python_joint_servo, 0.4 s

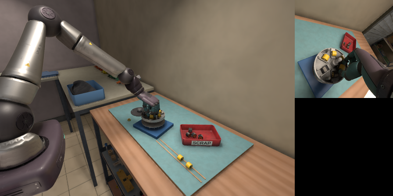R joints -61 46 -44 102 -10 26 76, 549 153 109, 0 0 -100, 80 -60 0, 12, tips 15 28 124, 15 65 126, 7 44 67, -10 41 60, -22 40 54. Torso joints 645. Base. Camera 273 -457 502, 35 84 -41, 92 -40 -3
arm.servo_j([-1.061, 0.796, -0.765, 1.785, -0.172, 0.451, 1.327])
arm.gripper.move(0.012)
arm.move_thumb(0.015, 0.028, 0.124)
arm.move_index(0.015, 0.065, 0.126)
arm.move_middle(0.007, 0.044, 0.067)
arm.move_ring(-0.010, 0.041, 0.060)
arm.move_little(-0.022, 0.040, 0.054)
torso.move(0.645)
base.move(0.000, 0.000, 0.000)

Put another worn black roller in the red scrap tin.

arm.servo_j([-1.089, 0.780, -0.791, 1.725, -0.168, 0.617, 1.425])
arm.move_middle(0.006, 0.043, 0.073)
arm.move_ring(-0.010, 0.041, 0.064)
arm.move_little(-0.021, 0.039, 0.059)
torso.move(0.644)
